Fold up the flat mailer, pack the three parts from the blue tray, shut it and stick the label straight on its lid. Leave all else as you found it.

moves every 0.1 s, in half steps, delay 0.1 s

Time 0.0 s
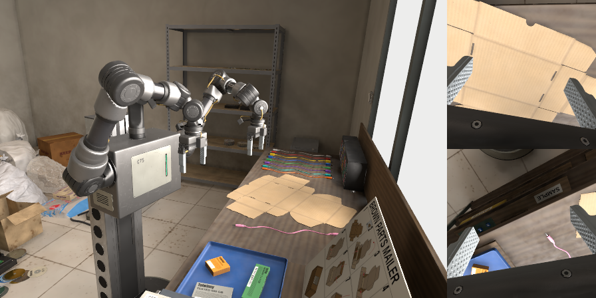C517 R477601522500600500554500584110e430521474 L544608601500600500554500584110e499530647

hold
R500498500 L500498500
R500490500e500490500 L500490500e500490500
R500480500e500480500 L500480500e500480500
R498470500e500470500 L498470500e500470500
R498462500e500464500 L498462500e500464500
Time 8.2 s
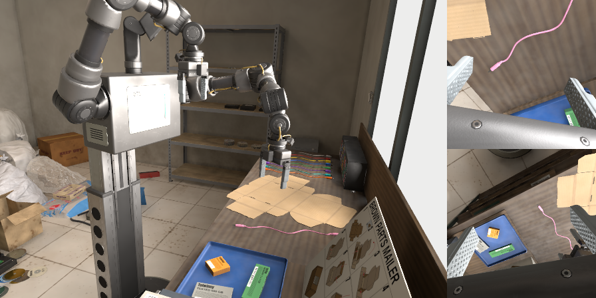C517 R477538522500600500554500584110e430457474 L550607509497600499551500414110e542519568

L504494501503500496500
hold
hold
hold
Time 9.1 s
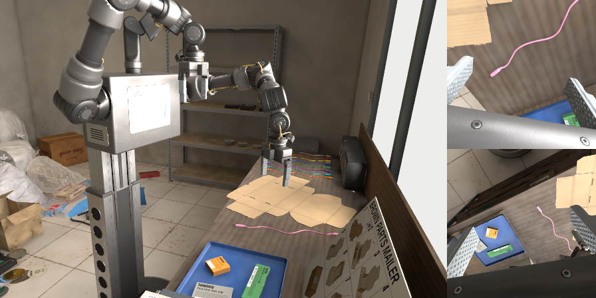C517 R477538523500600500552500585110e431457475 L552607512500600501553500415110e540516568

L501500502 B500500531
B500500537
L501500502 B500500542
R499500502 L499500502 B500500548
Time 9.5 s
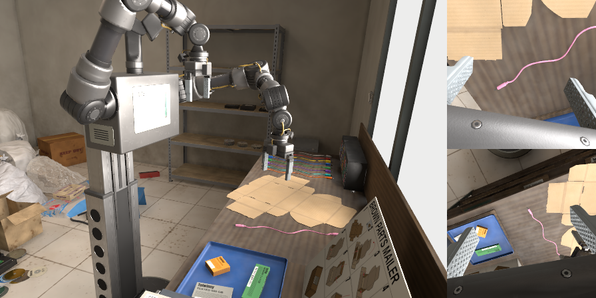C517 R481538531500600500543500590110e439457477 L556607527500600500561500421110e539517580

B500500553
L499500502 B500500559
B500500563
B500500567
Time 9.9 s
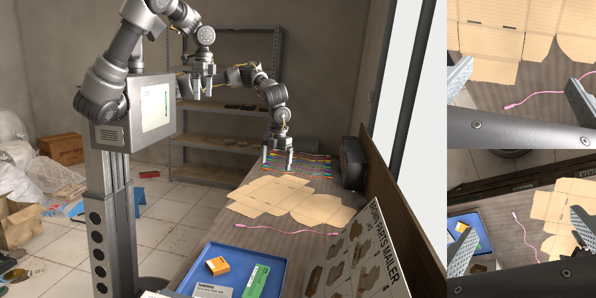C517 R484538543500600500528500596110e451457483 L559607553500600500573500432110e534517601

L499498502 B500500570
R499498502 B500500574
B500500579
L499500502 B500500581
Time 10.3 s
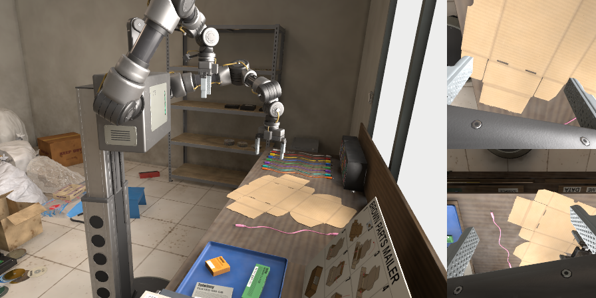C517 R486538561500600500507500600110e466457495 L557607586500600500586500450110e522516627

B500500583
B500500582
B500500584
B500500585
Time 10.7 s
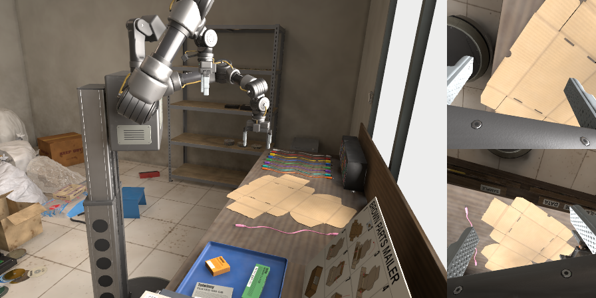C517 R482538581500600500482500598110e479457511 L545607623500600500596500473110e501517654

B500500586
B500500584
B500500583
B500500582
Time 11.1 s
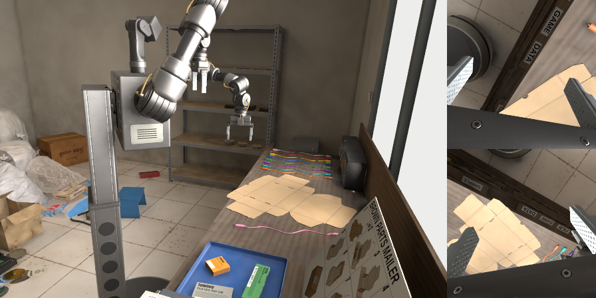C517 R474538599500600500457500590110e489457532 L524607656500600500600500498110e474517675

R499500498 B500500580
B500500577
B500500576
B500500571
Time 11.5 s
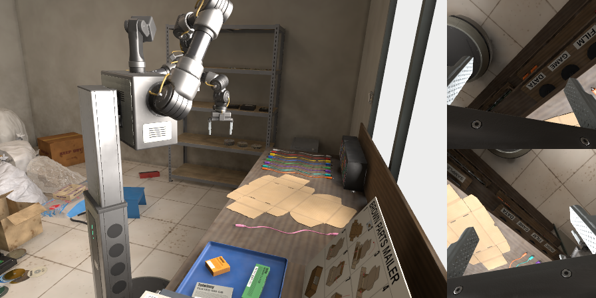C517 R462538614500600500437500577110e493457552 L497607681500600500598500522110e443517688

B500500566
B500500562
B500500558
B500500553
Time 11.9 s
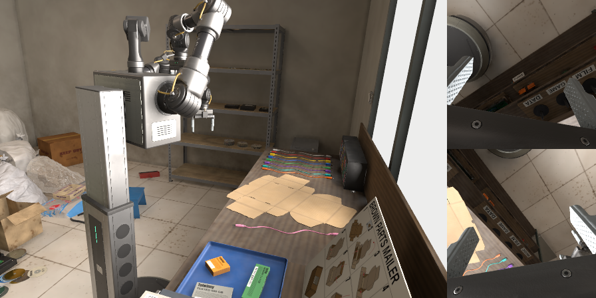C517 R450538624500600500423500564110e492457570 L471607697500600500591500541110e416517692

B500500548
L502500498 B500500542
R502500498 B500500537
B500500530
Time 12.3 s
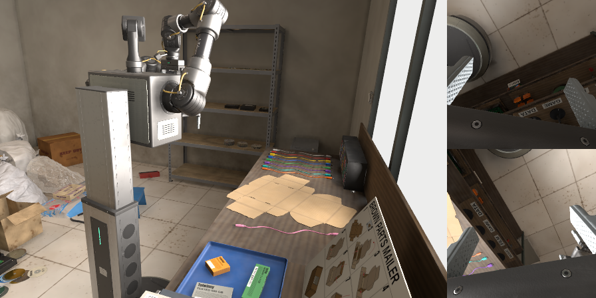C517 R440538630500600500415500552110e489457583 L451607704500600500585500553110e397517692

B500500523
B500500517
R502500499 L502498499 B500500511
B501500504
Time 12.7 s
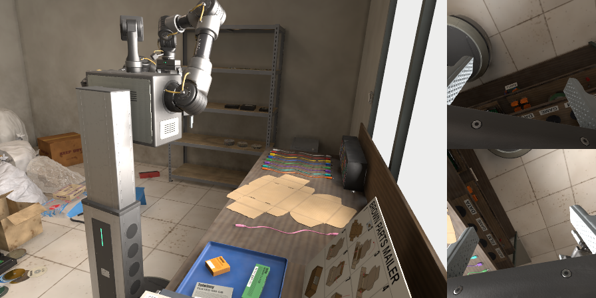C517 R436538632500600500411500546110e488457589 L442607707500600500581500558110e387517691

B507500500
B519500499
B532500499
L505508510 B544500499
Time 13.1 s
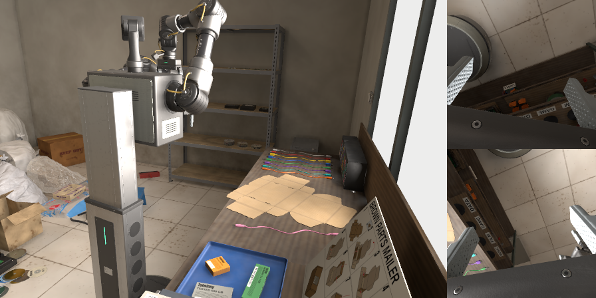C517 R438537635500600501411500546110e489457593 L443605710500600501581500559110e387516694

B553500499
B559500499
B561500499
B562500499
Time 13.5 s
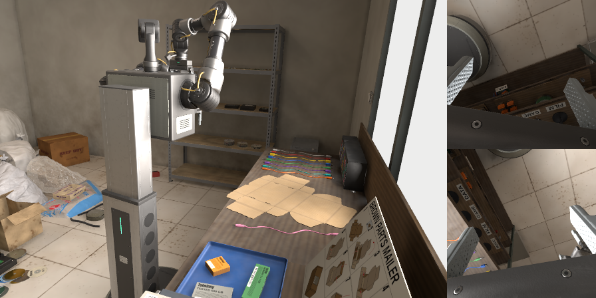C517 R449538658500600500411500546110e499457612 L455607733500600500581500559110e398517713

B557500500
B550500500
B541500500
B529500499
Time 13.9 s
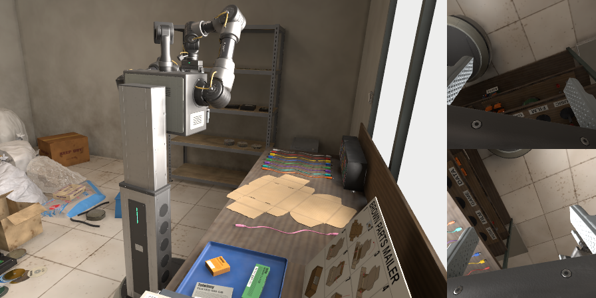C517 R461538679500600500411500546110e511457634 L466607754499600500581501558110e410517735

B516500500
hold
R495496488
hold
